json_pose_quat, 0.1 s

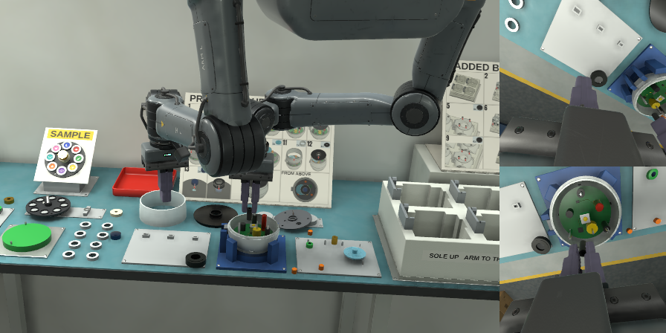R 216 92 141, 0 0 -100, -36 -93 0, 11. L 277 271 157, 0 0 -100, 6 -100 0, 0. Base. Camera -968 487 780, 87 -29 -40, -30 -95 4
{"right": {"position": [0.216, 0.092, 0.141], "rotation": [0.001, -0.983, 0.183, 0.001], "gripper": 0.011}, "left": {"position": [0.277, 0.271, 0.157], "rotation": [0.001, 1.000, 0.032, 0.000], "gripper": 0.000}, "base": [0.000, 0.000, 0.000]}

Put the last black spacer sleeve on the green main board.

{"right": {"position": [0.228, 0.109, 0.136], "rotation": [0.001, -0.985, 0.175, 0.002], "gripper": 0.009}, "left": {"position": [0.277, 0.271, 0.156], "rotation": [0.002, 0.999, 0.032, 0.000]}}
